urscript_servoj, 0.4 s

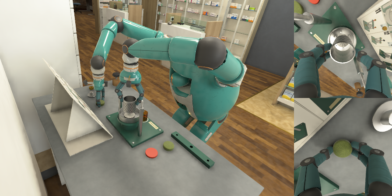R joints 131 63 -119 98 -72 58 -11, 537 -208 17, 1 1 -100, -46 -89 -1, 43, tips 0 -33 145, 12 27 146, -12 28 146. L joints 140 51 -98 101 -65 77 39, 475 43 159, 0 0 -100, 82 -57 0, 52, tips 0 35 145, 12 -34 147, -12 -34 147. Torso joints 377. Base. Camera 787 655 590, -47 -71 -52, -86 51 8
servoj([2.2863, 1.1074, -2.0748, 1.7149, -1.2533, 1.0113, -0.2000]) # right
rq_move(168) # right
set_thumb([0.000, -0.033, 0.145]) # right
set_index([0.012, 0.027, 0.146]) # right
set_middle([-0.012, 0.028, 0.146]) # right
servoj([2.4441, 0.8911, -1.7045, 1.7654, -1.1359, 1.3453, 0.6789]) # left
rq_move(150) # left
set_thumb([0.000, 0.035, 0.145]) # left
set_index([0.012, -0.034, 0.147]) # left
set_middle([-0.012, -0.034, 0.147]) # left
set_torso([0.377])
set_base([0.000, 0.000, 0.0000])

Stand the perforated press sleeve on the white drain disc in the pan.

rq_move(198) # right
set_thumb([0.000, -0.027, 0.144]) # right
set_index([0.012, 0.023, 0.146]) # right
set_middle([-0.012, 0.024, 0.145]) # right
servoj([2.4170, 0.8855, -1.7182, 1.7895, -1.1715, 1.3097, 0.7006]) # left
rq_move(180) # left
set_thumb([0.000, 0.017, 0.141]) # left
set_index([0.012, -0.021, 0.145]) # left
set_middle([-0.012, -0.020, 0.144]) # left
